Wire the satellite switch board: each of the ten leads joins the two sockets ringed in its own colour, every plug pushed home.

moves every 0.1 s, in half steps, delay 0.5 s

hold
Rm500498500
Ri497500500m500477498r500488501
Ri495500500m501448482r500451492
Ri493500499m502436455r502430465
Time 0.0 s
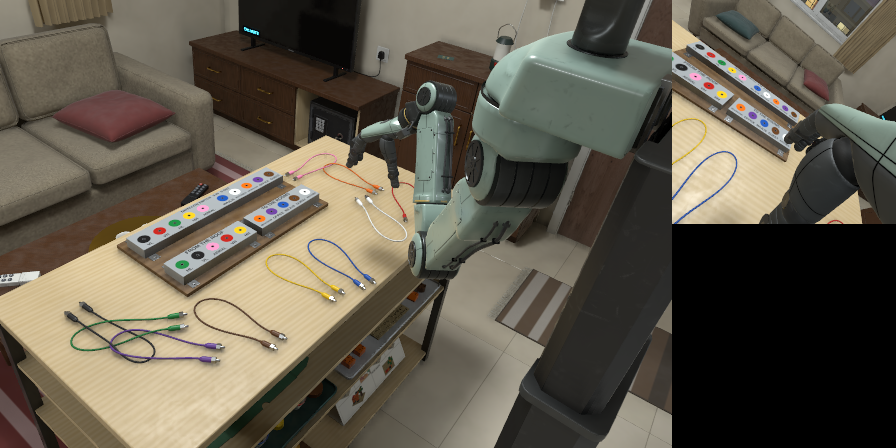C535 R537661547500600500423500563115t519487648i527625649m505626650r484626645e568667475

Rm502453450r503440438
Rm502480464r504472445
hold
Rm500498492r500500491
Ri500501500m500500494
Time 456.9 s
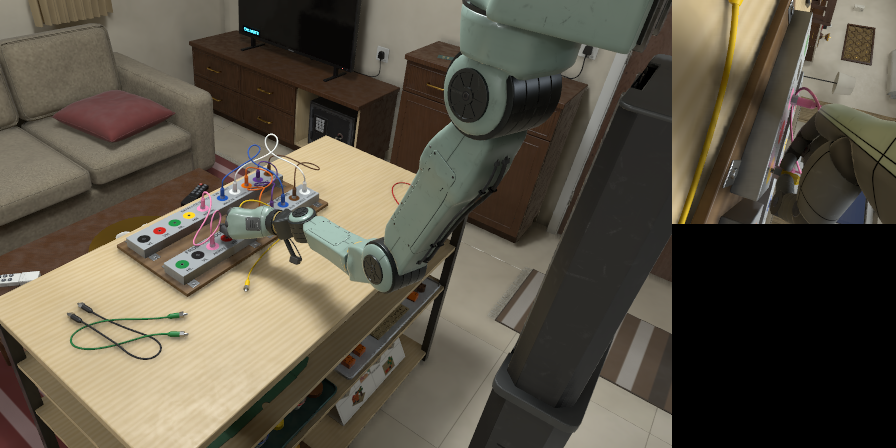C535 R452711549470546584405495469000t520543628i524567632m508554576r486551568e541651447

hold
hold
R502502500t504520489i504480486m500500499r500501499
R502498498t504516492i504483489
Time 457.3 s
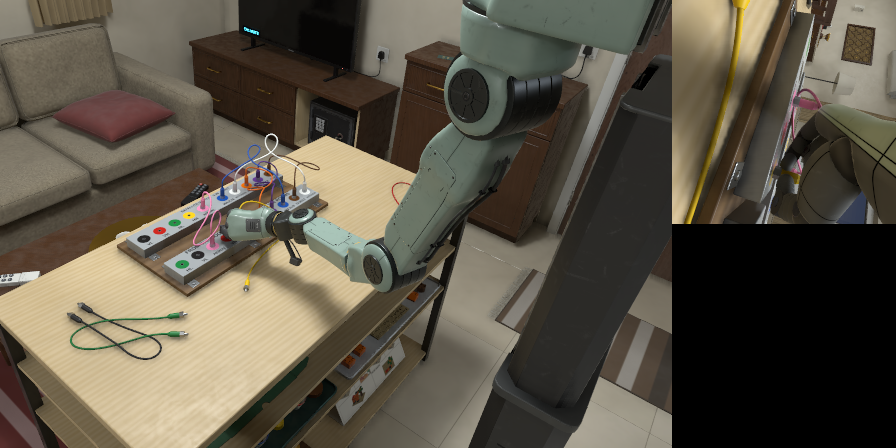C535 R452712549471546584405495469000t520543628i524567632m508554576r486551568e542651446

R502494498t503511495i503487492
R502488498t502508496i502490494
R502484498t501506497i501492495
R502482500t500505497i499493495
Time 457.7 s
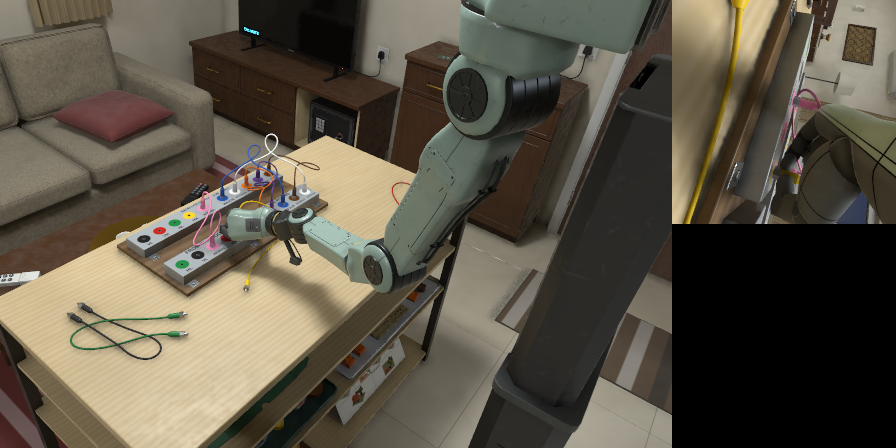C535 R452712549471546584405496469000t521543628i524567632m508554576r486551568e542651446

Rt499504498i500494496
R500492502t499504498m500500501r500499501
Rt499503498i500496497m500500502r500499502
Rm500499503r500499503
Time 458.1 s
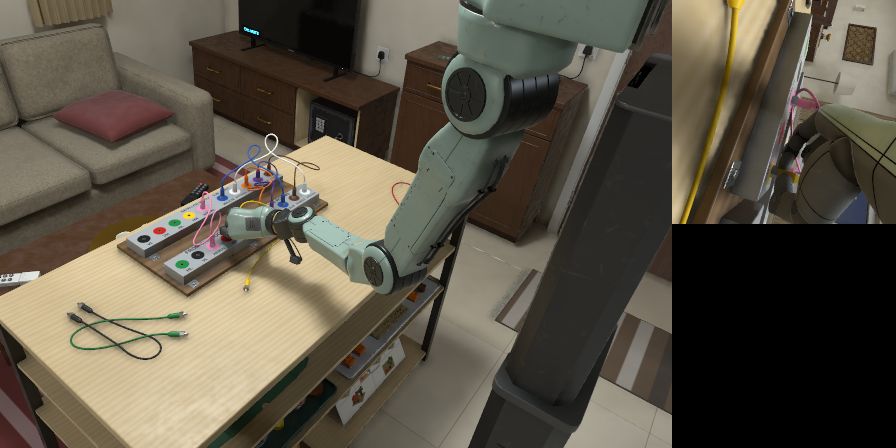C535 R452711548471546584405496469000t523543629i527567633m508554575r486552567e542652445

Ri501496498m500499504r500499503
R502498498r500499503
Rt499502499i500497499
R502500498t500501500i500499500m500500499r500500499
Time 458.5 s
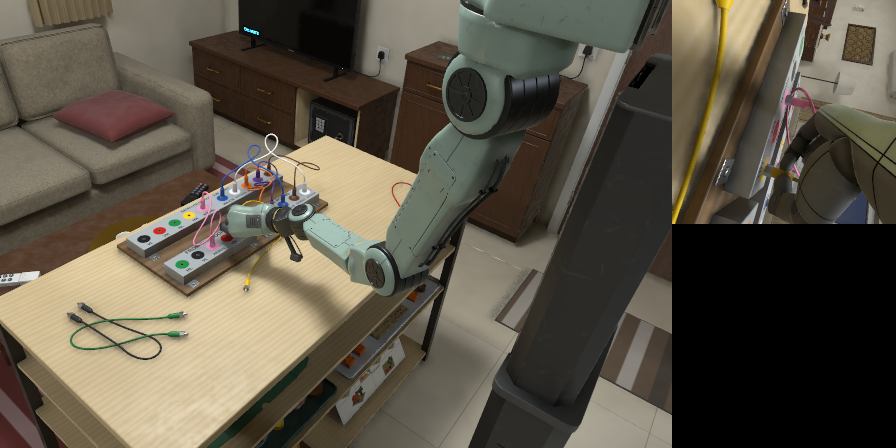C535 R452709548471546584405496469000t523542629i525567632m508554575r486552567e543652445

Rt500499500i500500499m500500498r500501498
Ri500501499
Rt500498500
Ri500502500
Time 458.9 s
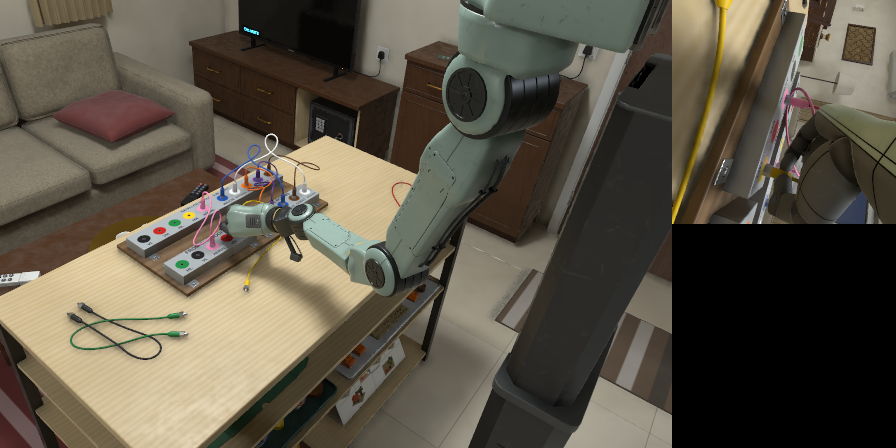C535 R452709548471546584405496469000t523542629i525567632m508553579r486550571e543652444

Rt500496500i499503500
Ri499505500m500500501r500499501
Rt500498500i499505500m500499506r500498505
Rt500501500m500500507r500498507
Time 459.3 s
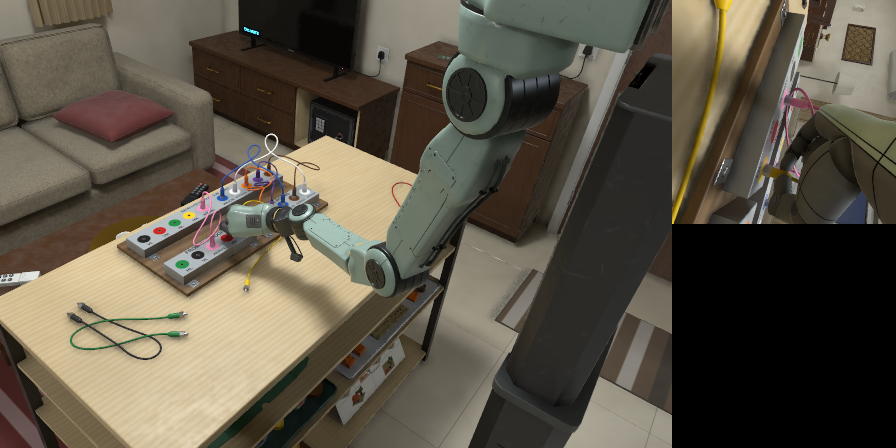C535 R452709548471546584405496469001t522541629i524568631m508553578r486551569e543652444

R500500496t500501500i500502499m500500507r500499507
R505494480t500500499i500501499m500500503r500499505
R512486465t500499500m500500503
R517472453m500500503r500500502
R517458449
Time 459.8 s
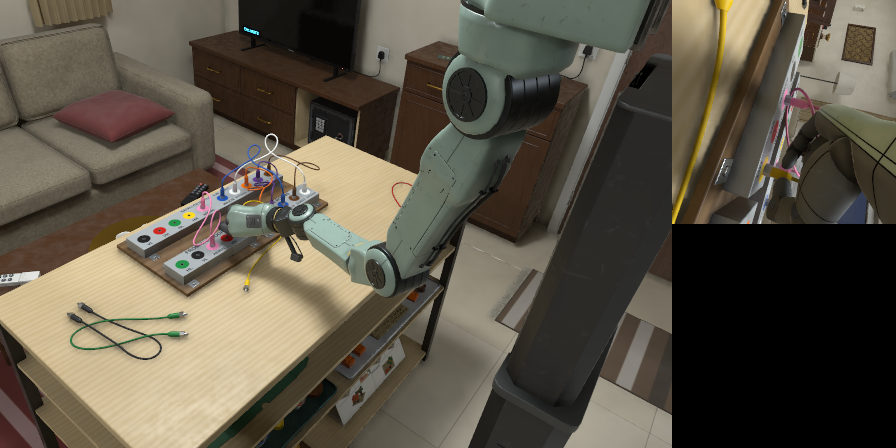C535 R453709548471546584405496469006t522537629i524573631m508553580r486550571e543652444

R515464453498500500500m500500502
R512478461496500500500
R505492474486502499500
R503498488476504497500
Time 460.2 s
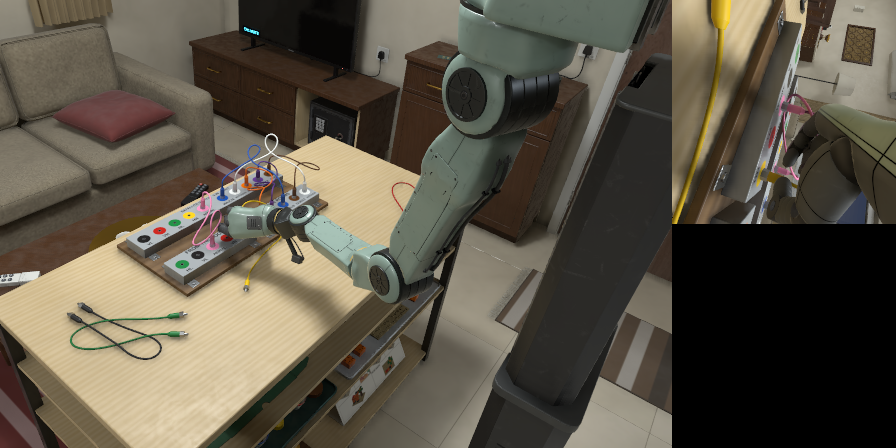C535 R454707544471546584405496469007t522538628i524575630m508552586r486548579e545654440

R502502494470504494500
R504506494464504494500
R504506492462504496500
R503506490464506496500
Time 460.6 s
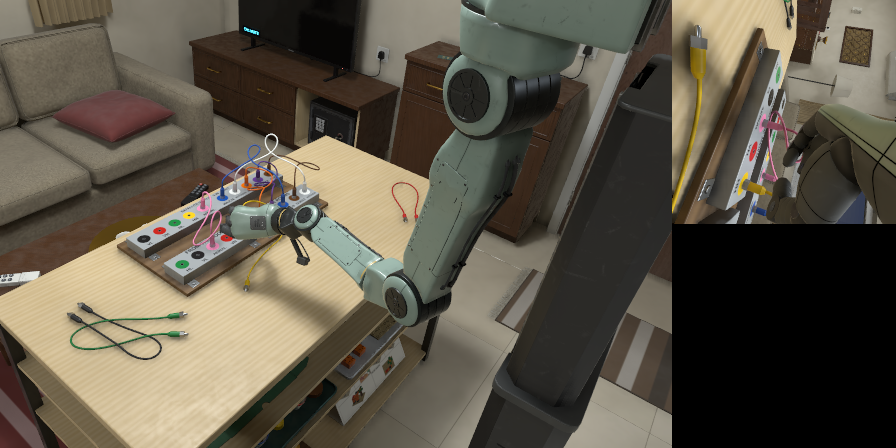C535 R457700534471548583405495469007t522537629i524575630m508552589r486549580e552656430

R503510488462506494500
R503512490462504494500
R505514490462504494500
R505512490464504494500
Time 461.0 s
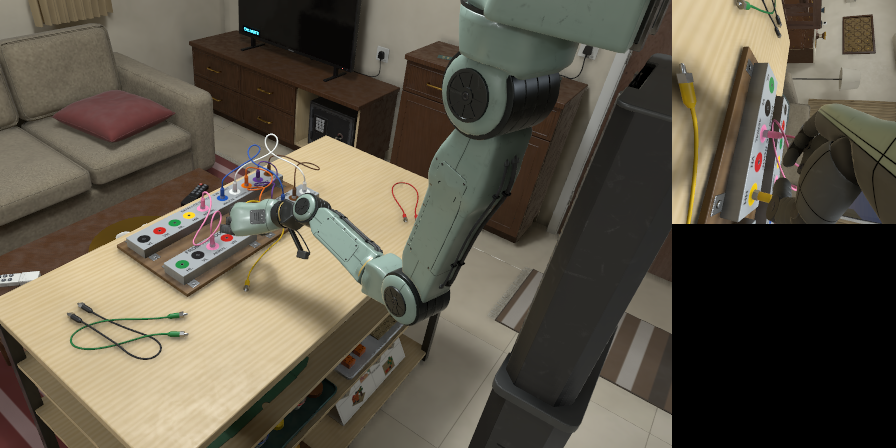C535 R458701531475566571404492473007t522537629i524575630m508552589r486549580e551655432

R505512488464504494500
R505512488462504494500
R503512490462504494500
R503514488462504494500
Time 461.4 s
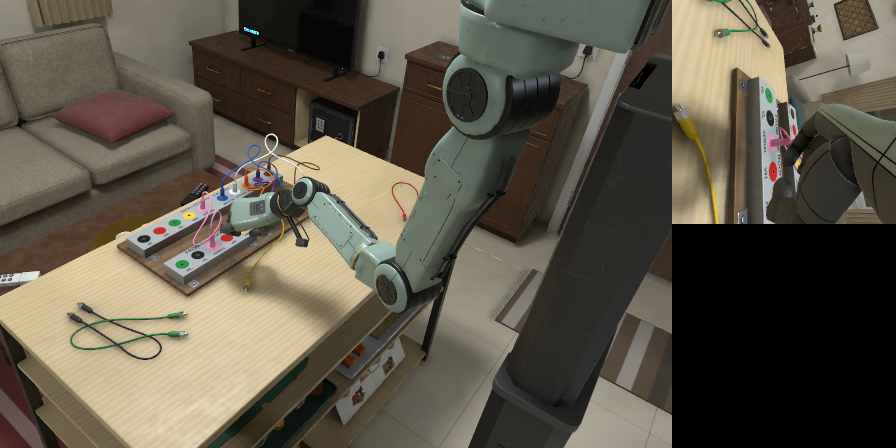C535 R459704528480584551403489480007t522537629i524575630m508552589r486549580e547654438

R505514488464506494500
R505514488464506496500
R505512488462504496500
R505514488462504494500
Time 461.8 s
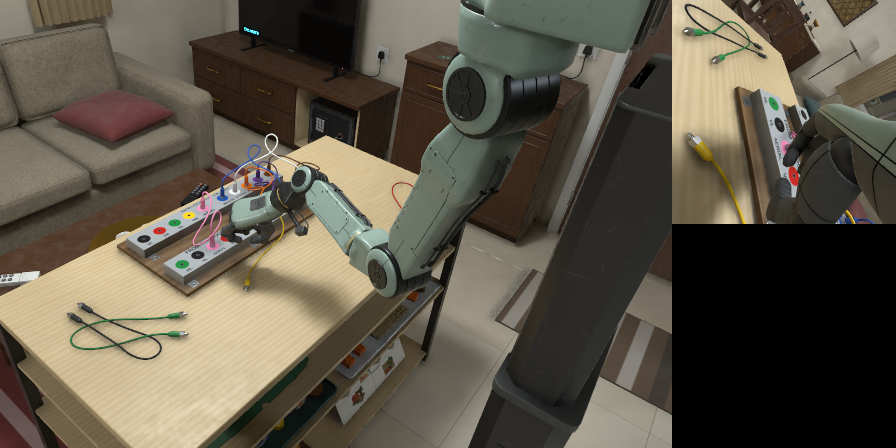C535 R460708524486595526402489486007t522537629i524575630m508552589r486549580e543652445

R505514490464504494500
R505514488464504494500
R505514488464504494500
R503514488464504494500
